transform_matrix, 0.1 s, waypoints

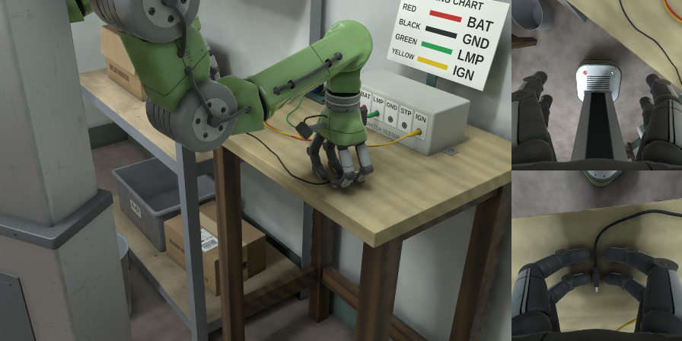R 337 -327 847, 1 0 -100, 60 80 0, 15, tips 18 -15 130, 18 16 130, -18 16 130, -18 -16 130. L 388 25 987, 0 0 -100, 0 -100 0, 126, tips 18 74 147, 18 -74 147, -18 -74 147, -18 74 147. Base. Camera -564 -554 1376, 80 35 -48, 39 -92 -1
right matrix: -0.803 0.596 0.005 0.337 0.596 0.803 0.000 -0.327 -0.004 0.003 -1.000 0.847; gripper: 0.015; thumb: 0.018 -0.015 0.130; index: 0.018 0.016 0.130; middle: -0.018 0.016 0.130; ring: -0.018 -0.016 0.130
left matrix: 1.000 0.000 -0.001 0.388 0.000 -1.000 0.000 0.025 -0.001 0.000 -1.000 0.987; gripper: 0.126; thumb: 0.018 0.074 0.147; index: 0.018 -0.074 0.147; middle: -0.018 -0.074 0.147; ring: -0.018 0.074 0.147
base: 0.000 0.000 0.000

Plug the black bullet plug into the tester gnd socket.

right matrix: -0.808 0.590 0.000 0.336 0.590 0.808 0.003 -0.327 0.002 0.002 -1.000 0.845; gripper: 0.011; thumb: 0.018 -0.013 0.130; index: 0.018 0.013 0.130; middle: -0.018 0.013 0.130; ring: -0.018 -0.013 0.130
left matrix: 1.000 0.000 -0.002 0.389 0.000 -1.000 0.001 0.024 -0.002 -0.001 -1.000 0.987
